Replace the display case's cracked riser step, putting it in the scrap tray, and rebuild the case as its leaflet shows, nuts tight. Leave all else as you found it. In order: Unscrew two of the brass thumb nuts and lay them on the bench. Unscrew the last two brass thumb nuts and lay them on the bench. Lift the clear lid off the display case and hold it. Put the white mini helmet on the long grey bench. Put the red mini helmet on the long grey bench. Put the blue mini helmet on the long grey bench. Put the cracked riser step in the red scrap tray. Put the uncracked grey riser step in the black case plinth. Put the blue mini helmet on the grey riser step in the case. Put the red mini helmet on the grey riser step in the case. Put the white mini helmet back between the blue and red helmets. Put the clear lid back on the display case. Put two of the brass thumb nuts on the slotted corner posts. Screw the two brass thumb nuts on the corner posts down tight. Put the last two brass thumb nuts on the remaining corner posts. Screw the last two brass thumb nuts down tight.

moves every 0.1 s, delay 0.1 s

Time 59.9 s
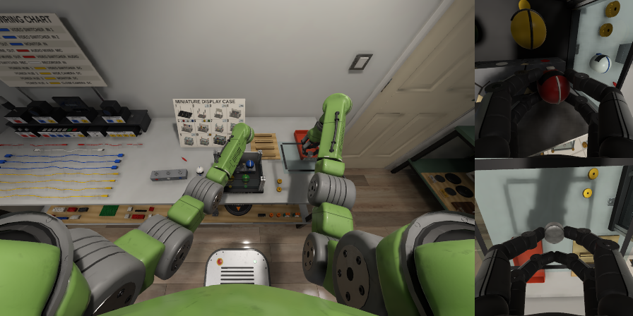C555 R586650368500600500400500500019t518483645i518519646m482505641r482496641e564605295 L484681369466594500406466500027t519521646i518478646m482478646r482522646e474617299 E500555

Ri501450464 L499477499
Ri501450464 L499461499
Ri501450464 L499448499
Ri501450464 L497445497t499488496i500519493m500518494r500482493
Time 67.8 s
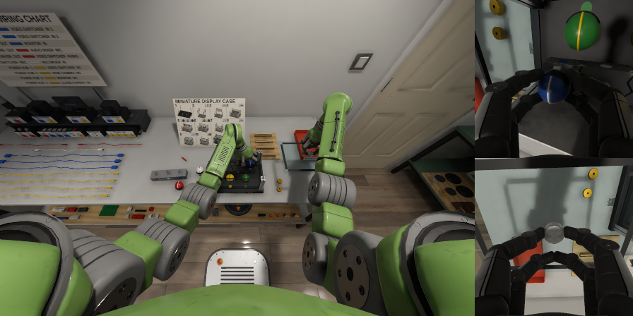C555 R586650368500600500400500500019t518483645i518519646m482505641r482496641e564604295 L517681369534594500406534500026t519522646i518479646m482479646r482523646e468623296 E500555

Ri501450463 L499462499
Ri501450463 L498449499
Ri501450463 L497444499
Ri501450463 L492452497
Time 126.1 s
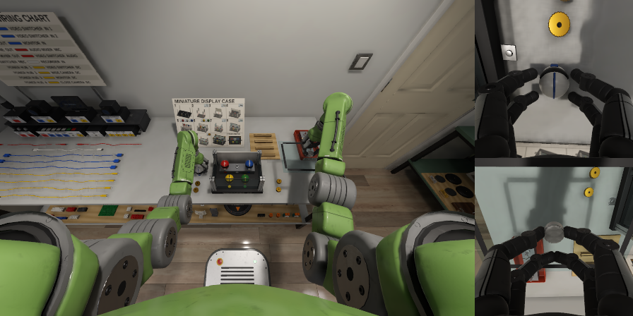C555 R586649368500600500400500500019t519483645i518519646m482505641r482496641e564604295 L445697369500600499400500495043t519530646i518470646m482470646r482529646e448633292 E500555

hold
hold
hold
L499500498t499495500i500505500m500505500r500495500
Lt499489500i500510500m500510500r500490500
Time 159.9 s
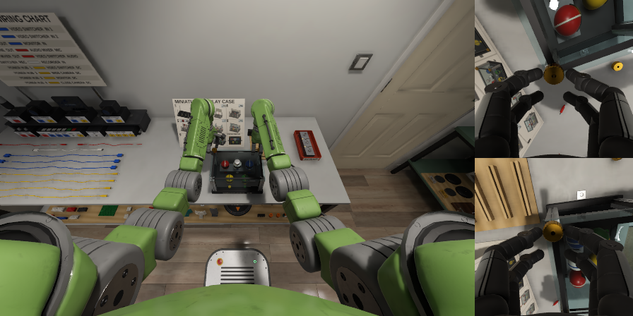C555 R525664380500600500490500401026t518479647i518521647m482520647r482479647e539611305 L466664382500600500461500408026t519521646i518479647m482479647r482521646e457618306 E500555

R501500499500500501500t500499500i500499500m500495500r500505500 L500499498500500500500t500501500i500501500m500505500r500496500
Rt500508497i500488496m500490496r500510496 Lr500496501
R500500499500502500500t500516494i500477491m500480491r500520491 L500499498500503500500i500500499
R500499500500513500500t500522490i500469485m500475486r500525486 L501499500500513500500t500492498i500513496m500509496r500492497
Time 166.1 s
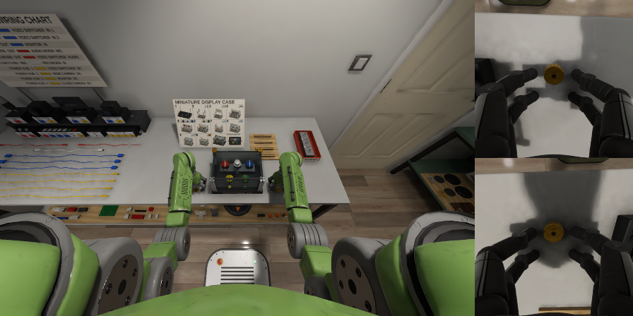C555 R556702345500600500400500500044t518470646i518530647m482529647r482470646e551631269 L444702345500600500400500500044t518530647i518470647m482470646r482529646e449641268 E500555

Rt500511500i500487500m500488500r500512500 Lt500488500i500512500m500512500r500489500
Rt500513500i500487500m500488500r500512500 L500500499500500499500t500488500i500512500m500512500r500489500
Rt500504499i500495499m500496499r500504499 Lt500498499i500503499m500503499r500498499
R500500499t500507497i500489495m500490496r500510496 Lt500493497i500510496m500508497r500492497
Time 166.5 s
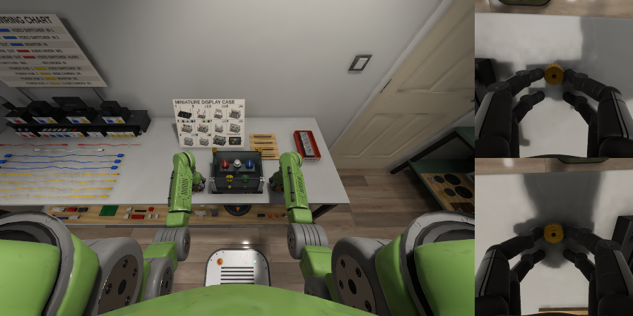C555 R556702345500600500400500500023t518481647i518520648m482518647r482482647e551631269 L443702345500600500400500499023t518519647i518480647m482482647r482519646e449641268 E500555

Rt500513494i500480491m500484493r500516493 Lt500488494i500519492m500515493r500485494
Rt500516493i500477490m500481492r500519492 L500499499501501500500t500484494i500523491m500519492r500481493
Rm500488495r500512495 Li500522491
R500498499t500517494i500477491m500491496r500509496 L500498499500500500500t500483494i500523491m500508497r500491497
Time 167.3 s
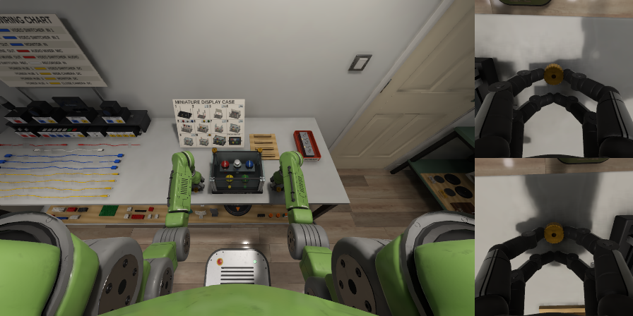C555 R556698345500600500400500500020t518482646i518519646m482506642r482494642e551630268 L443699345500600500400500500020t518517646i518481646m482494642r482506642e449640267 E500555

R495442499500493501500 L501450499500499500500
R490436499500485500500 L502442499500496500500
R480434499499471500500 L507439500500487500500
R471438498499457500500 L513440500499476500500
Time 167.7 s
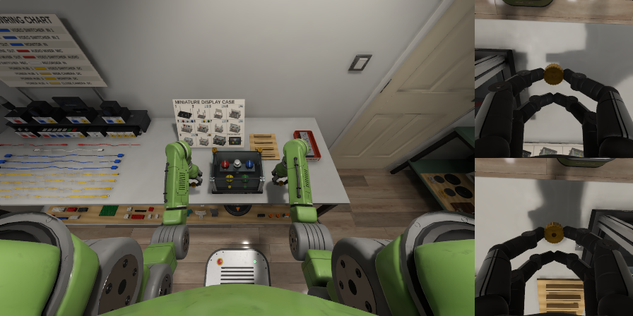C555 R553674345500600501401500486020t518482646i518519646m482506642r482494642e550622268 L444677345500600501400500496020t518517646i518481646m482494642r482506642e449634270 E500555

R466451496499447500500 L520448499499463500500
R464467494499443500500 L525457497499454500500
R464483492499441500500 L529472495499449499500
R466493491499442500500 L530485494499448499500
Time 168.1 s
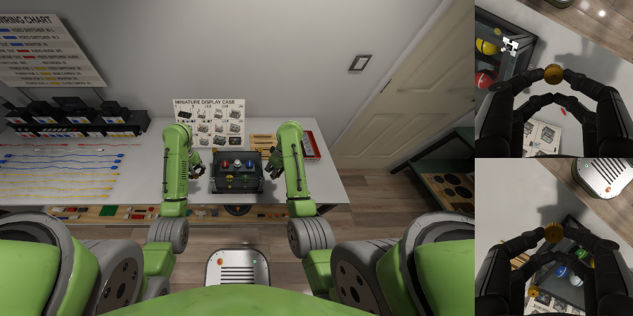C555 R539656343500600500438500422020t518482646i518519646m482506642r482494642e546616270 L453658344499600501417500444020t518517646i518481646m482494642r482506642e452622272 E500555

R469500491499446500500e493496497 L528497494500452500500
R473502492500451501500e494494496 L525503494500458500500
R482508494500465501500e497499496 L517509495500470499500
R490513496500479501500 L510512496500482499500
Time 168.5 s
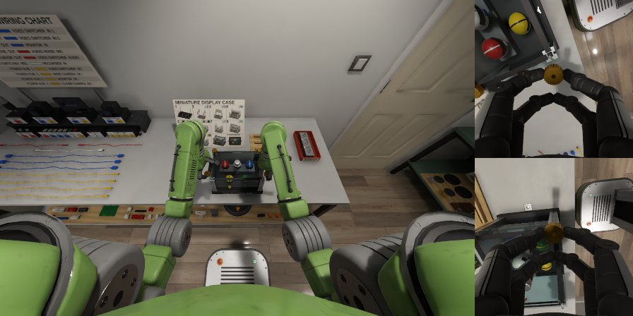C555 R527657340500600500507500400020t518482646i518519646m482506642r482494642e544616268 L464657342499600500468500405020t518517646i518481646m482494642r482506642e454624271 E500555

R496510497500491500500 L505508498
hold
R500500499 L500500499
hold
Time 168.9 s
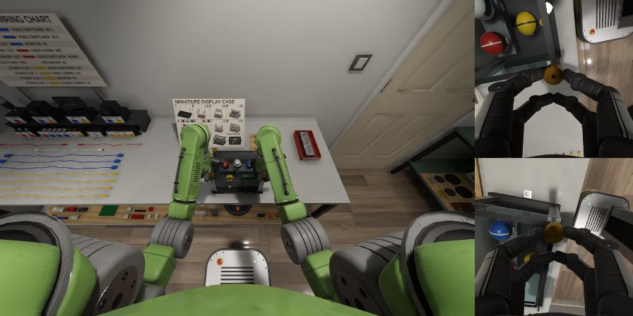C555 R525660340500600500520500402020t518482646i518519646m482506642r482494642e544617268 L466659342500600500478500402020t518517646i518481646m482494642r482506642e454625270 E500555

hold
R500501499500500501500 L499501498
R500503500 L499504498
R500506500 L500506498e500502499
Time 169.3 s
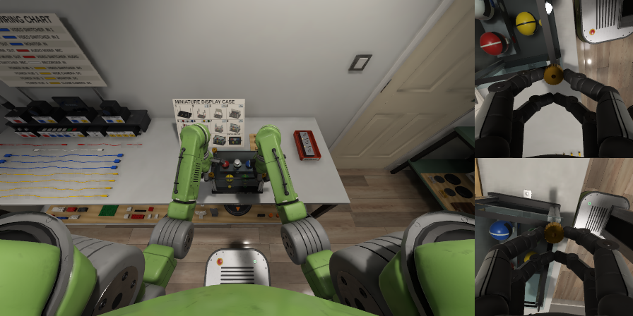C555 R525660340500600500520500402020t518482646i518519646m482506642r482494642e544618268 L465660341500600500478500403020t518517646i518481646m482494642r482506642e454626270 E500555

R500507499 L500507499e500501498
R500506499 L500507499e500500498
R501505499501503500500 L500506499500502500500e500500499
R500502501501517500500e500503499 L501502501500516500500e500493500
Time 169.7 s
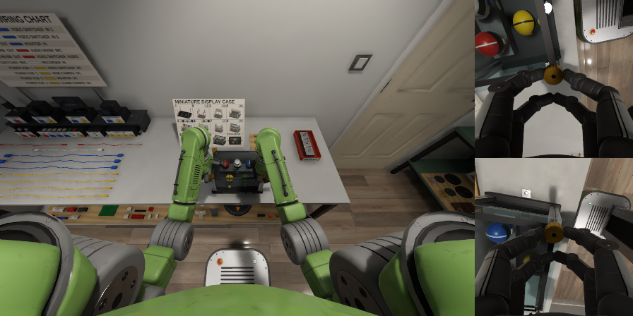C555 R526663340500600499519500402020t518482646i518519647m482506642r482494642e544619267 L465663341500600500477500403020t518517646i518481646m482494642r482506642e454626269 E500555

R500501503500534500500 L501501503500533500500
R501501506499548500500 L503501505500548500500
R503501507500556500500 L505501505500557500500
R504500506500560500500 L507501504500561500500
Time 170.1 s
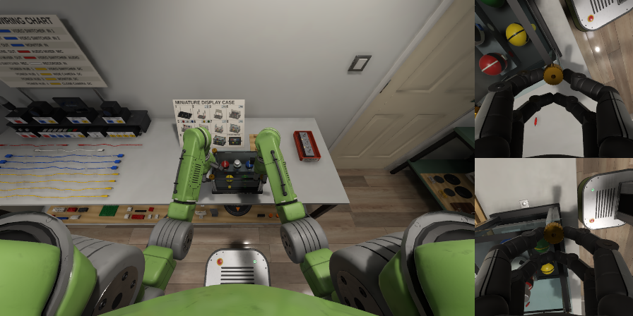C555 R526664342500600500468500405020t518482646i518518647m482506642r482494642e544618269 L466664344500600500433500426020t518517646i518481646m482494642r482506642e454623271 E500555

R506500505500562500500 L508501503500562500500
R508501503500562500500 L509501501500562500500
R508500502500561500500 L509501499500562500500
R508500500500560500500e502503500 L509501497500561500500
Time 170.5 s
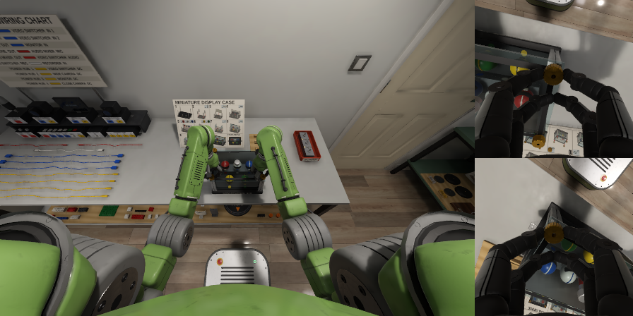C555 R528664345500600500407500464020t518482647i518518647m482506642r482494642e544613270 L470664345500600500400500504020t518517646i518481646m482494642r482506642e455619271 E500555

R509500498500561500500e502508499 L508500495501561500500
R508500496500561500500e502505497 L507500493501562500500e500496495
R507500495500560500500 L506501492500561500500
R506500494500553500500e502504496 L504501491500554500500
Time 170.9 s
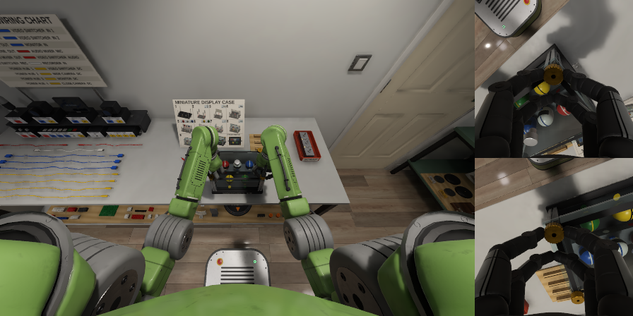C555 R532664344500600500412500548020t518482646i518519647m482506642r482494642e545614269 L473664343500600500439500579020t518517646i518481646m482494642r482506642e456616269 E500555

R504500494500544500500e501507496 L502500492500544500500
R502500495500526499500 L501500494500526500500
R501500497500510499500 L500501497500510500500
hold
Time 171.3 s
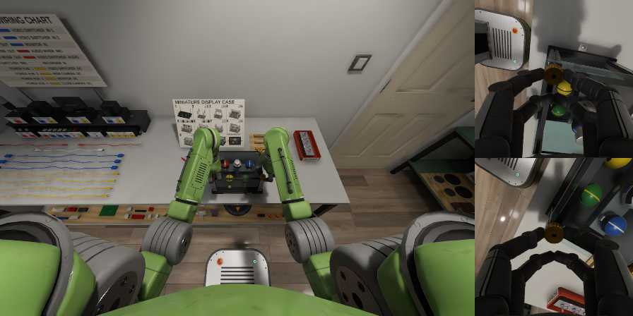C555 R533664343500600500448500586020t518483646i518519647m482506642r482494642e545615267 L474664341500600500487500599020t518517646i518481646m482494642r482506642e456614267 E500555

hold
L500499499500500500500
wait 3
Rt501514495i499479492m500492497r500508497 L499500499500499500500t500487495i500521492m500507497r500493497
R500500499500499500500t500506498i500491497m500497499r500503499 L499501498t500494498i500509497m500503499r500497499
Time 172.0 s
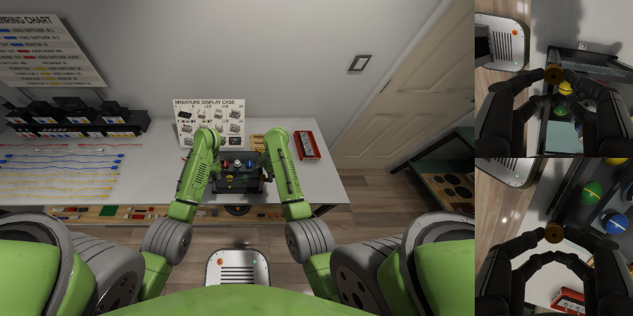C555 R534664343501600500449500586020t518483646i518519647m482506642r482494642e546615267 L474664341500600500487500599020t518517646i518481646m482494642r482506642e456614267 E500555

Rt500499500i500500501m500501500r500499500 Lt500501500i500499500m500499500r500501500
R499500499500498500500i500501500 L499501499500498500500t500501500
R498500501500484500500t500498500i500501500m500502500r500498500 L499500501500484500500t500501500i500498500m500498500r500502500
R496499504500466500500t500498500i500501499m500502500r500498500 L498499503500466499500t500501500i500498500m500498500r500502500
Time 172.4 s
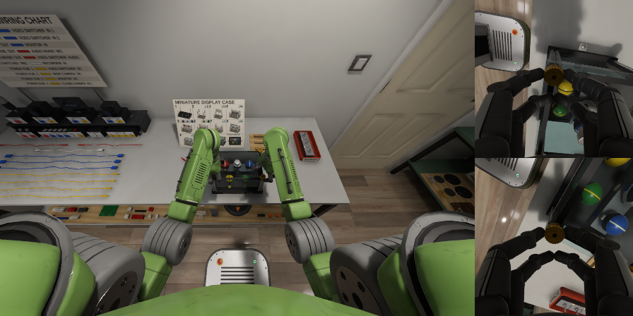C555 R533664343500600500441500581025t518481647i518522647m482507642r482492642e545615268 L474664342500600500479500598025t518520647i518480647m482492642r482508642e456615268 E500555

R494498505501451500500t500496500i500503499m500504500r500496500 L497498505500451500500t500503499i500496500m500496500r500504500
R492498504501443500500 L496498506500444500500t500503499i500498500
R491499502500440500500i500501500 L494499505500441500500t500502500m500497501r500503501
R491499500500440500500m500507502r500493502 L492500504500439500500m500493503r500508503
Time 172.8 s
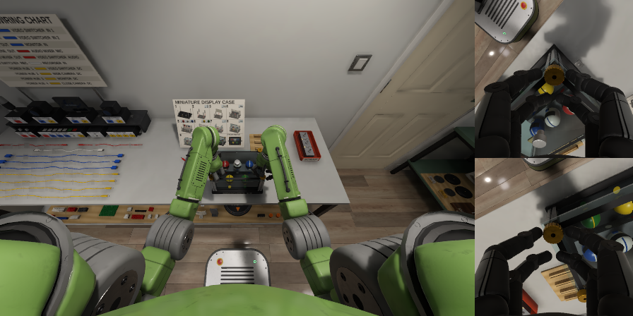C555 R530664345500600500401500517031t518477647i518524647m482511642r482489642e544618271 L472664344500600500417500556031t518523646i518477647m482489642r482511643e456619271 E500555

R491499498500440500500m500509503r500491503 L491499502500439500500m500491503r500509503
R491499496500440500500m500509503r500491503 L491499500500440500500m500491503r500508502
R492500494500439500500m500506502r500494502 L491499498500440500500m500494502r500506502
R493499493500439500500m500504502 L491500496500439500500m500496501e498506498
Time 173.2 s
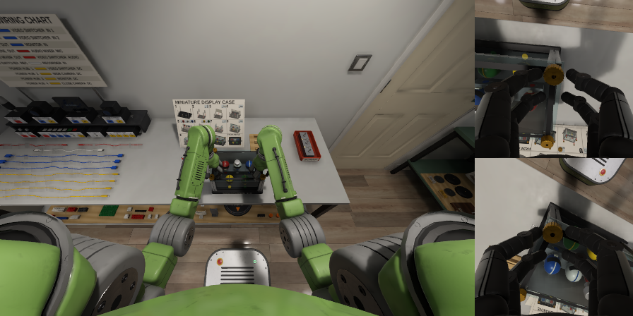C555 R527664344500600500423500436030t518477647i518523647m482520645r482479645e543622271 L468664345500600500404500472031t518523647i518477647m482479646r482521646e455623272 E500555

R493499492500439500500r500498501e499504497 L490499495500439500500e497502497
R492500491500441500500e499500495 L489500494500441500500e497501496
R492500490500447500500e500498493 L489499494500447500500e497501495
R494499490500456500500e500500494 L491500493500456500500e497501495
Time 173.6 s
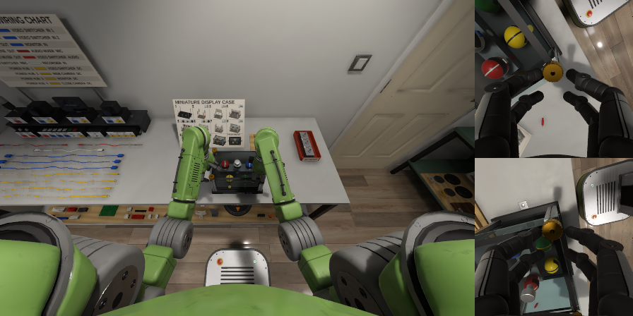C555 R524664341500600500496500400030t518477647i518523647m482523647r482478646e543623269 L464664343500600500456500410031t518523647i518477647m482477646r482522647e454624270 E500555

R497499493500474500500e500501497 L495500496500474500500e499500497
Re500502500 L499500498500490501500
hold
hold
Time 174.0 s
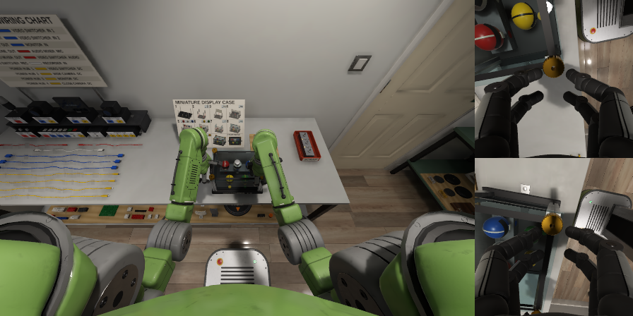C555 R523664339500600500519500402030t518477647i518523647m482523647r482477646e543623268 L463664342500600500479500402031t518523647i518477647m482477646r482522647e453624269 E500555

R501499499500500500500 L500499499
hold
hold
R500500499 L500499498
hold
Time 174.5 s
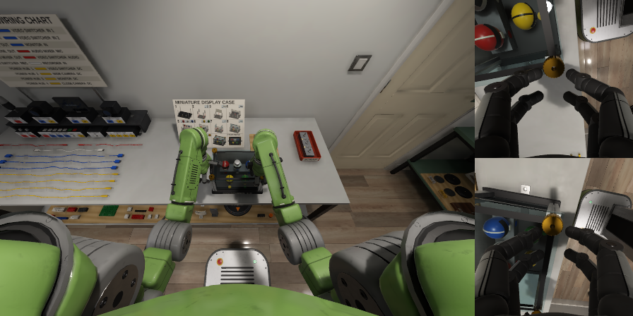C555 R523664339500600500519500402030t518477647i518523647m482523647r482477646e543623268 L463664342500600500478500402031t518523647i518477647m482477646r482522647e453624269 E500555

hold
hold
R497500492 L495500494
R498500486 L493501488500500499500
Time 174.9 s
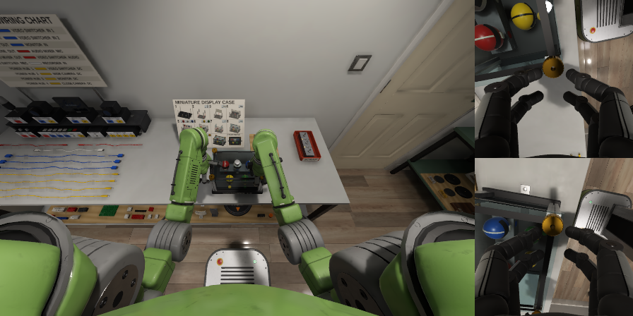C555 R522664338500600500519500402030t518477647i518523647m482523647r482477646e543623267 L462664341500600500478500402031t518523647i518477647m482477646r482522647e453624268 E500555

R514500489 L509501485
R533500498 L530500485
R546501504t501504499 L544501485i500506499
R547502507t502510498 L546501489i500513498
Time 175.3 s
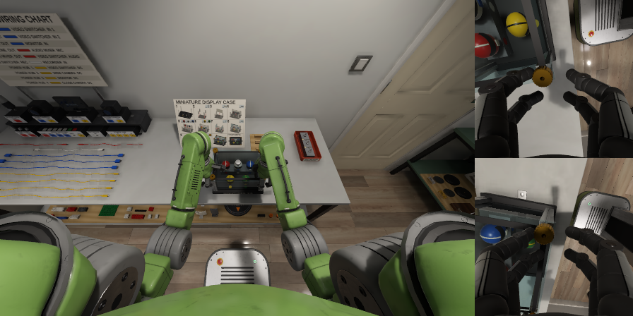C555 R533664337499600500520500402033t518474647i518523647m482523647r482476647e547624264 L471665336500600500479500402035t518523647i518472647m482476646r482522647e456626264 E500555

R529500518 L536499506i500506499m500501500
R508501525t500501500r500509499 L519500521i500501500m500512499
R481499519t500499500 L491498526
R463500505r500501500 L468500519m500501500
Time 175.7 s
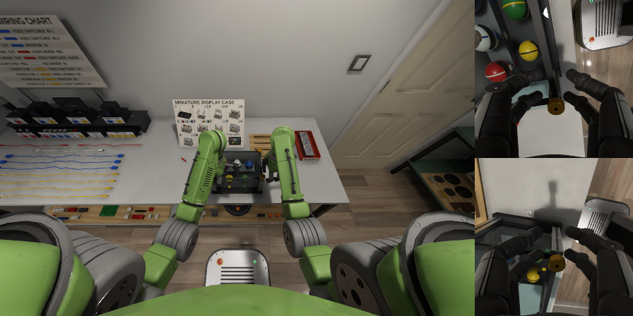C555 R535665345500600499519499402030t519478646i518523647m482525647r482477647e544623273 L477665343500600499478499402030t518523647i518478647m482477647r482525647e456625272 E500555

R452499495 L454500513
R453499490m500490498 L452500509r500487498
R472499480 L465500492t500499500
R495499473i500490498 L482500477t498490498r500498499
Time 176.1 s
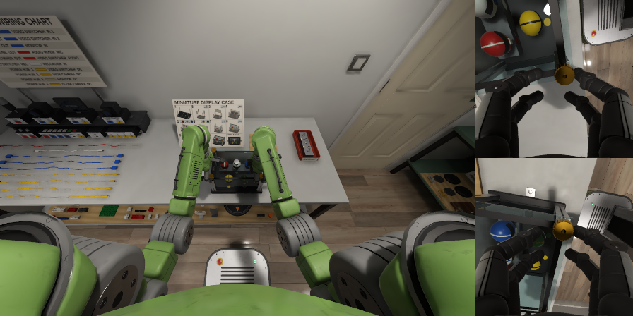C555 R521664341500600500520500402033t519477646i518526647m482523647r482477647e542623270 L462665345501600500479500402033t519526647i518477647m482477647r482523647e453625272 E500555

R520500479i500496499m500500499 L511500473
R538500492i500499500m500501500 L533499479t500499500r500501500
R547500503m500501500 L546499484
R547501507t501509499 L546500489i500512497
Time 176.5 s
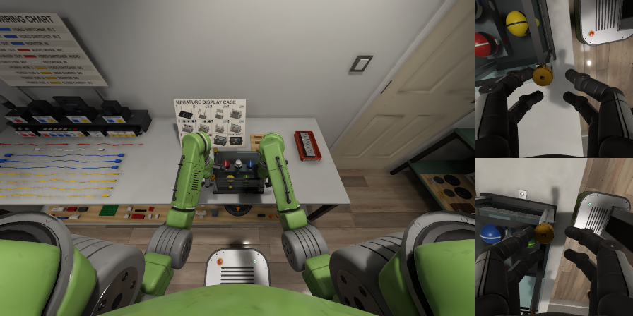C555 R533665337499600500520500402033t518474647i518523647m482523646r482476647e547624264 L471665336500600501479501402034t518523647i518472648m482476647r482523646e456627264 E500555

R528499519 L535499506i500506499
R506501526t500501500r500510498 L518500521i500502500m500512498
R481500519r500504499 L491499525m500505499
R463500505 L468500520i500499500
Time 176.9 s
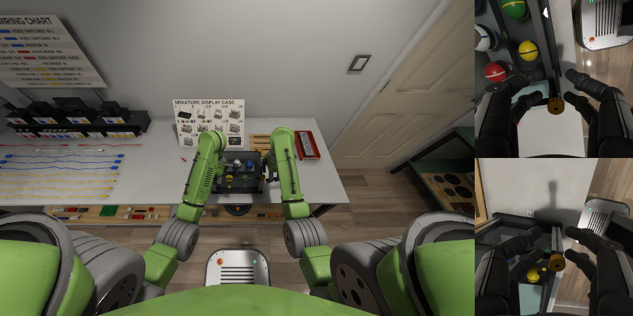C555 R535665345500600499519499402030t519477647i518523647m482526647r482477647e544623272 L477665342500600499478499402029t518523647i518478647m482477647r482525647e456626272 E500555

R453499495m500497500 L454500513
R453498490m500489499 L453499509m500499500r500487498
R471499480m500495499 L466500492
R494500473i500490498m500499500 L482499478t498490498r500498500
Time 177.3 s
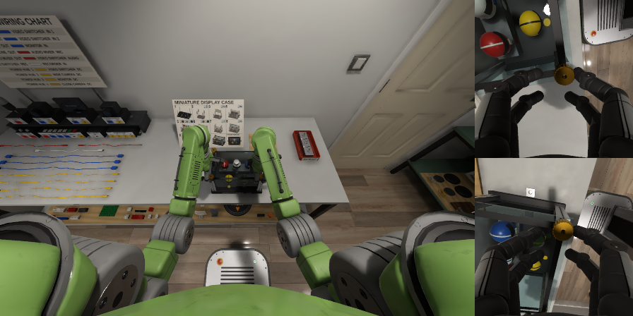C555 R521665341500600500520500402033t519477647i518526647m482522647r482477646e542622270 L462665345501600500478500402033t519526647i518477647m482477647r482523647e453626272 E500555

R520500480i500496499 L510501473
R538499492i500499500 L532499478t500499500r500501500
R548500502 L546499484t500501500
R547501507t501509498 L547500489t500501500i500513498
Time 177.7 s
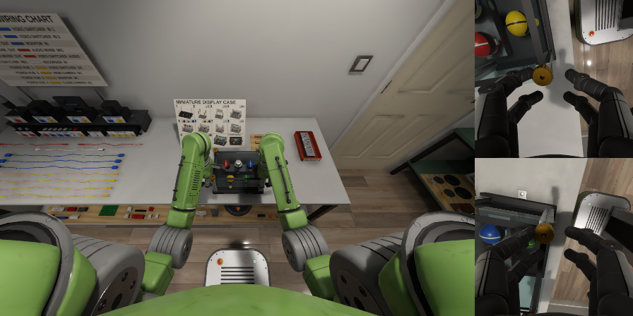C555 R533665337499600500520500402033t518474647i518523647m482523647r482476647e547623263 L471665336500600500479500402035t518522647i518472647m482475647r482523647e456627264 E500555

R528500518r500501500 L535499506i500507499m500502500
R506501526t500501500r500510498 L517500521i500502500m500512498
R481499520 L490499526m500505499
R463499506r500501500 L468500519i500499500m500501500
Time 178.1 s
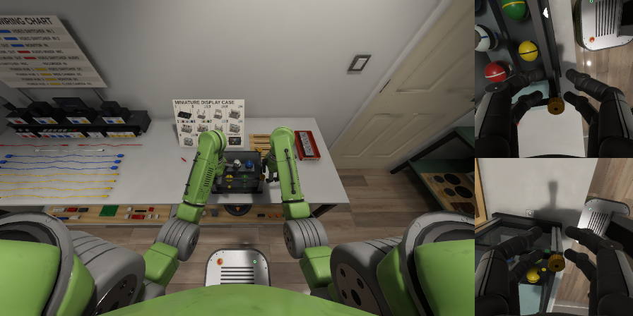C555 R535665346500600499519499402029t519478647i518523647m482525647r482477646e544622272 L477665343500600499478499402029t518523647i518478647m482478647r482526647e456627273 E500555

R452499494 L454500513
R453499490m500489498 L453499508r500487498
R471500480m500495499 L466500492
R494499473i500490498 L482500478t498490498r500498500
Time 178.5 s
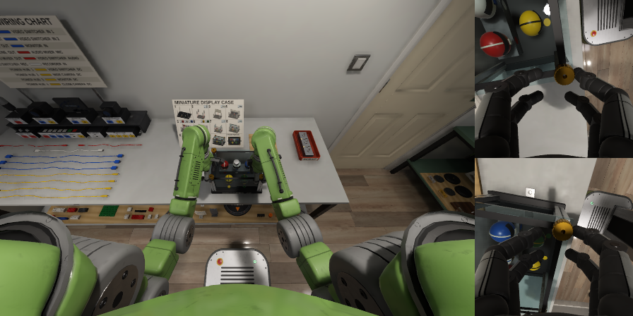C555 R521665341500600500520500402032t519478647i518526647m482523647r482477647e542622270 L462665345501600500478500402033t519526647i518477647m482477647r482523647e453627273 E500555

R520500479i500496499 L509501473
R538499493i500499500m500501500 L532498478t500499500
R548500503 L546499484
R547502507t501509498 L547500489i500513498
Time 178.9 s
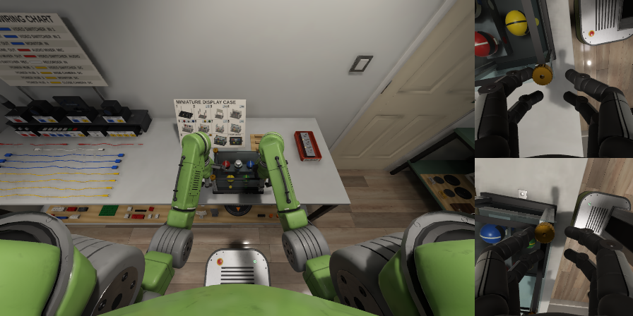C555 R533665337499600500520500402032t518474647i518523647m482523647r482476647e547623263 L471665336500600501479500402035t518523646i518472647m482476647r482523647e456628264 E500555

R528500518 L535499506
R506500525t500501500r500510498 L518500521i500502500m500512498
R481499519t500499500r500504499 L491499526m500505499
R464500504r500501500 L468500518i500499500
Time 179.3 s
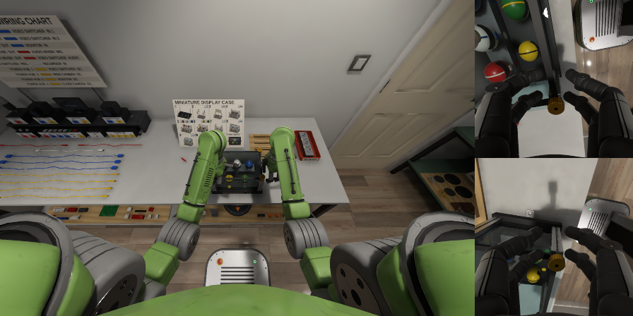C555 R535665345500600499519499402029t519478647i518523647m482526647r482477646e544622272 L477665343500600499478499402029t518523647i518478647m482477647r482525647e456628273 E500555

R458499487m500497500 L456500504m500499500
R463498479m500490498 L457499495m500499500r500487498
R479499483 L474500492
Ri500498499m500499500 L490499496r500498499
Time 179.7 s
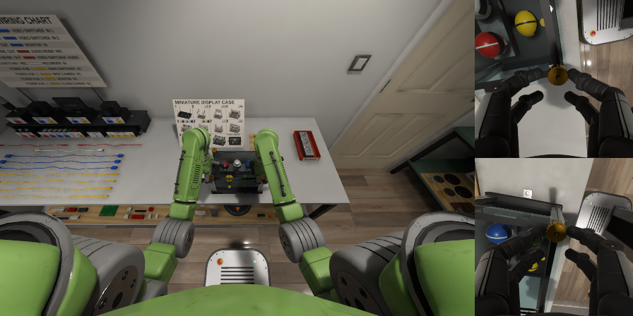C555 R524665340500600500520500402031t519477647i518524647m482523646r482477647e544622268 L464665342501600500478500402030t518523647i518477647m482477647r482522647e454628270 E500555

R501500499 Lr500501500
hold
hold
hold
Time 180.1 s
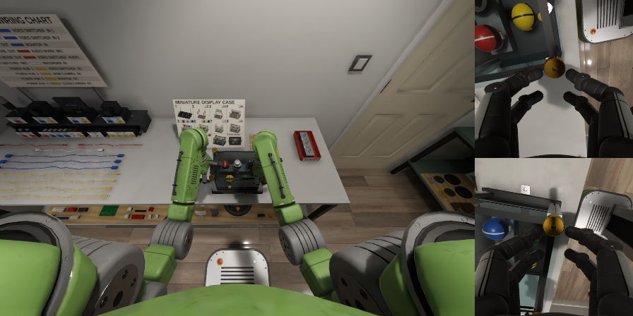C555 R523665339500600500519500402030t519477647i518523647m482523647r482477647e543622267 L463665342500600500478500402030t518523647i518477647m482477647r482523647e453628270 E500555

hold
R499499498
R500499498
hold
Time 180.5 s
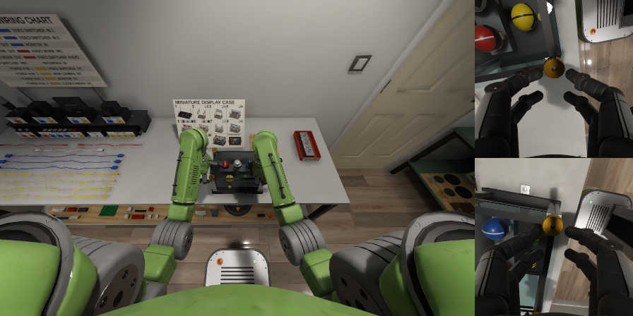C555 R523665339500600500519500402030t519477647i518523647m482523647r482477647e544622267 L463665342501600500478500402030t518523647i518477647m482477647r482523647e454628270 E500555

hold
hold
R501499494 L494499493
R503499489 L492498487500500501500
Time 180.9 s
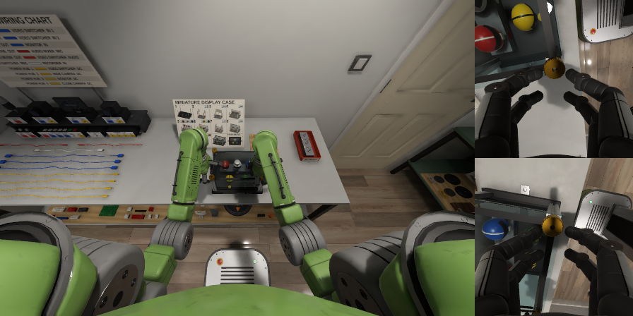C555 R523665338500600500519500402030t519477647i518523647m482523647r482477647e543622266 L462665341500600500478500402030t518523647i518477647m482477647r482523647e453628269 E500555

R515500491 L509498484
R528500497 L530498485
R537501502t500506499 L544500485i500506499
R536500505t500509498 L545500489i500513498
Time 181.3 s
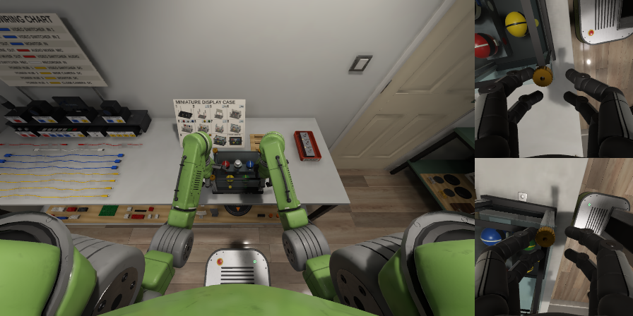C555 R533665337499600500520500402032t518475647i518523647m482523647r482476647e547622263 L471665336499600500479500402034t518523647i518473647m482475647r482523647e456628265 E500555

R522499515t500503500e502503516 L535499506i500506499
R506500522t501500500r500508498 L519500522i500501500m500513498
R485500516t500499500 L491499526m500506499
R470499505t500499500r500501500 L469499520m500502500
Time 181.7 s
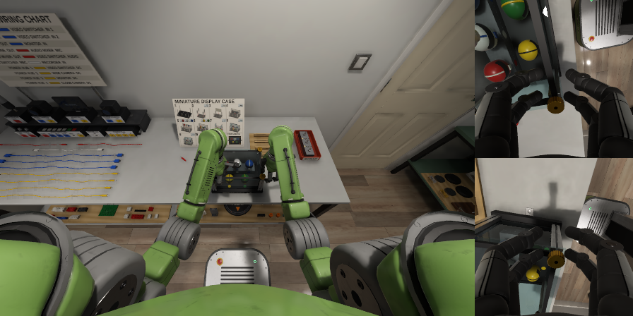C555 R534664345500600499520499402029t519478646i518523647m482527648r482477646e544621271 L477663343499600499478499402029t518523647i518478647m482477647r482526647e457627273 E500555

R462499496m500496499 L454500513
R462498492m500492498 L454499509m500499500r500487498
R478500483 L475500496
R495500477i500493499m500499500 L494499488t498490498r500498500
